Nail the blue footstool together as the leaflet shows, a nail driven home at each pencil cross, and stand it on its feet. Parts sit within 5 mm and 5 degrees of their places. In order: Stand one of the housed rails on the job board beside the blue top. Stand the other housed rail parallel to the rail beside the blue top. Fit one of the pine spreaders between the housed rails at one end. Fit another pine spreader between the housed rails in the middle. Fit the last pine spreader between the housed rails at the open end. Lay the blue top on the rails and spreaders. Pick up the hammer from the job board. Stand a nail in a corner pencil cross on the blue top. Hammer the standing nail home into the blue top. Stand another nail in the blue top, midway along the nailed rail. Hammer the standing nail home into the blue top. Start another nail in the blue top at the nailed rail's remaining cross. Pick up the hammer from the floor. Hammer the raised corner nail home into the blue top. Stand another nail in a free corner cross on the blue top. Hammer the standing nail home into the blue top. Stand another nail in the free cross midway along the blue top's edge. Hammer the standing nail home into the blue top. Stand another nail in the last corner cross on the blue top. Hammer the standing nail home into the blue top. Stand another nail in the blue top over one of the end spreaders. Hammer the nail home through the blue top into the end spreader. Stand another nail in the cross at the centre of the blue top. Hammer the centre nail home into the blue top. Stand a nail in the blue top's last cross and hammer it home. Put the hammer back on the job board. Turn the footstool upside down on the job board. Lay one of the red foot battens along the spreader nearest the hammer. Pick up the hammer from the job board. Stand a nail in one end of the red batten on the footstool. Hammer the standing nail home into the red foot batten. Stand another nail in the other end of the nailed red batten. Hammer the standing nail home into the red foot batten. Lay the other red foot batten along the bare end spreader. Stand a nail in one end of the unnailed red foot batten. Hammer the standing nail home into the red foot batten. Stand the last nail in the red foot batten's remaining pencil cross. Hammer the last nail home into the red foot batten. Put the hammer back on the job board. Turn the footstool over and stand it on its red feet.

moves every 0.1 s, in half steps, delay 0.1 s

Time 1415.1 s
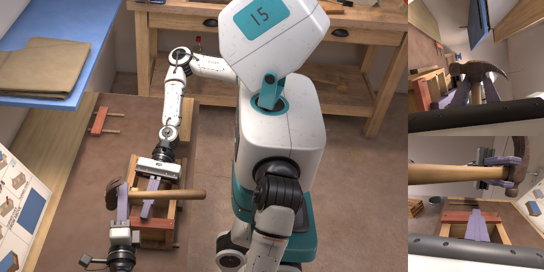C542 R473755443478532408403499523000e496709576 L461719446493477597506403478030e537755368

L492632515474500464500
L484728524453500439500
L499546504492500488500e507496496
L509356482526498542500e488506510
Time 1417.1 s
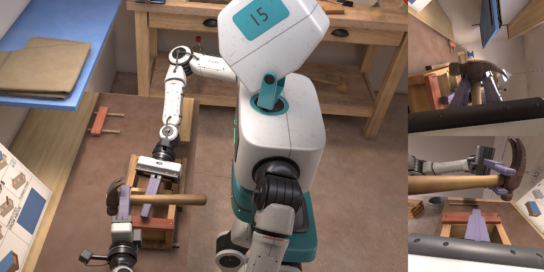C542 R475753444478532408403500523000e496708577 L462732447492499600499400499030e538749362

R560498536502502499500e524502534
R570502541502504499500e531512545
R564504536502504499500
R548506527502502499500
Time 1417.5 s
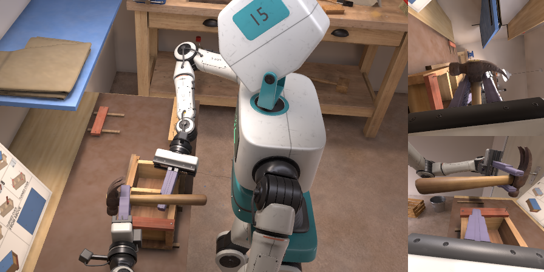C542 R488753452475533409403499526000e502709585 L462731447492499600500400499030e539749362

R528518514
R510528505
R500528500
R500520500
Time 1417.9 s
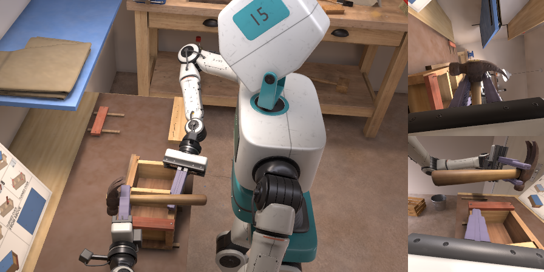C542 R492758454475534409404500526000e504714587 L462732447492499600500400499030e539749362

R502514499
R500514500
R498516501
hold
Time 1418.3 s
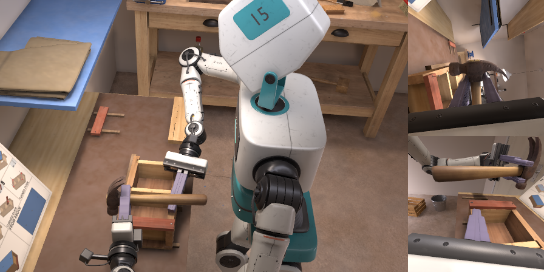C542 R492758453475532408403499526000e505716587 L462731447492499600500400499030e539749362

hold
R499516503
L506494494499500509500
L537470463497500549500
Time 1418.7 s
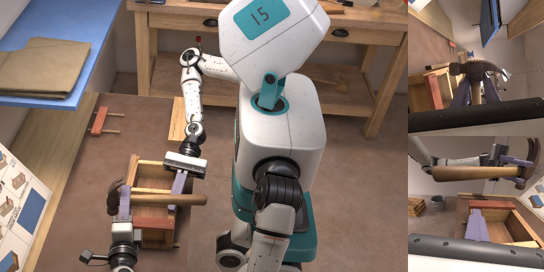C542 R492758453475532408403499526000e506717587 L463731447492500600502400500030e539749362

L569448432493500590500
L571448431491500610500
L557458448492500614500
L542466459492502614500
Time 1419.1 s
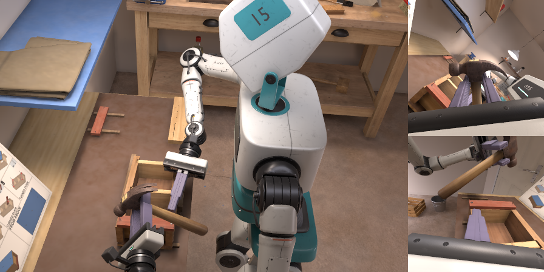C542 R492758453475532408403499526000e506717588 L476721433491500600571429506030e550753363

L535472466492502606500e501530531
L521482479495500564500
L506494494499500523511
hold
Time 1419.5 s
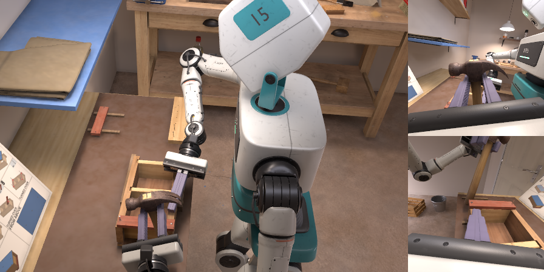C542 R492758453475532408403499526000e506717588 L481718428491500600596473508030e551757368

hold
hold
hold
hold
